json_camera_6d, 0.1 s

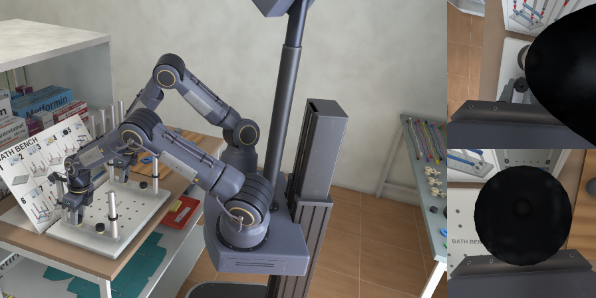R -405 115 1467, -22 84 49, 22 -45 87, 29. L -498 234 1232, -22 85 49, 22 -44 87, 30. Base. Camera 1618, 8 -88 -47
{"right": {"position": [-0.405, 0.115, 1.467], "rotation": [-0.950, -0.297, 0.093, 0.225, -0.447, 0.866], "gripper": 0.029}, "left": {"position": [-0.498, 0.234, 1.232], "rotation": [-0.949, -0.301, 0.093, 0.225, -0.442, 0.869], "gripper": 0.030}, "base": [0.000, 0.000, 0.000]}

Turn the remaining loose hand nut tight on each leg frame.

{"right": {"position": [-0.405, 0.117, 1.467], "rotation": [-0.699, -0.499, 0.513, 0.693, -0.292, 0.659], "gripper": 0.025}, "left": {"position": [-0.498, 0.236, 1.232], "rotation": [-0.698, -0.495, 0.517, 0.692, -0.285, 0.663], "gripper": 0.024}, "base": [0.000, 0.000, -0.001]}
